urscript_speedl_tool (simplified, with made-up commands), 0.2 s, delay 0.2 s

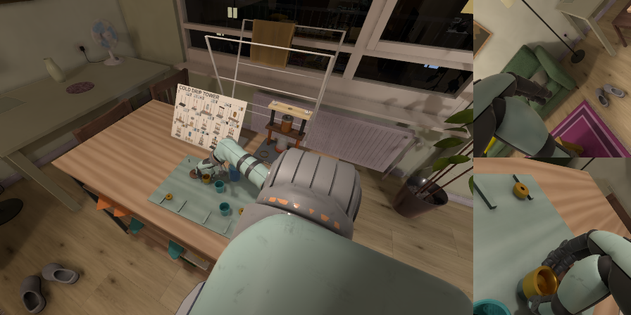R -127 652 514, 0 100 0, -98 0 22, 33, tips 12 15 104, 20 61 106, 5 61 105. L -562 172 -151, 0 100 0, 89 0 -45, 81, tips 13 10 103, 18 -89 104, 3 -90 105. Base. Head -63 46. Camera 699, 0 72 70, 100 0 0

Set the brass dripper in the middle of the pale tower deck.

right: speedl(in_tool([0.000, 0.000, 0.000, 0.00, 0.00, 0.00]), a=5)
right: rq_move(206)
right: set_thumb([0.001, -0.007, -0.001])
right: set_index([0.003, 0.000, -0.001])
right: set_middle([0.000, 0.000, 0.000])
left: speedl(in_tool([0.000, 0.000, 0.000, 0.00, 0.00, 0.00]), a=5)
left: rq_move(0)
left: set_thumb([0.000, 0.000, 0.000])
left: set_index([0.000, 0.000, 0.000])
left: set_middle([0.000, 0.000, 0.000])
set_base([0.000, 0.000, 0.00])
set_head([0.00, 0.00])
